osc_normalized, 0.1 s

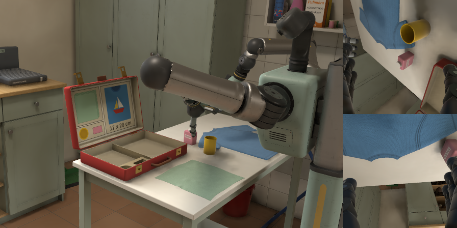R 456 -315 183, 38 -2 -92, 7 100 1, 126, tips 0 -75 145, 23 74 147, 0 74 147, -23 74 147. L 423 -29 178, 11 -73 -68, 11 68 -72, 126, tips 0 76 145, 23 -74 147, 0 -74 147, -23 -74 147. Base. Camera -326 1386 662, 52 -81 -28, -83 -55 6

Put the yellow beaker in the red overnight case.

[0.000, 0.000, 0.000, 0.000, 0.000, 0.000, -1.00, 0.000, 0.000, 0.000, 0.000, 0.000, 0.000, 0.000, 0.000, 0.000, 0.000, 0.000, 0.000, -0.001, 0.003, -0.008, 0.012, -0.004, -0.001, -1.00, 0.000, 0.000, 0.000, 0.000, 0.000, 0.000, 0.000, 0.000, 0.000, 0.000, 0.000, 0.000, 0.000, 0.000, 0.000]
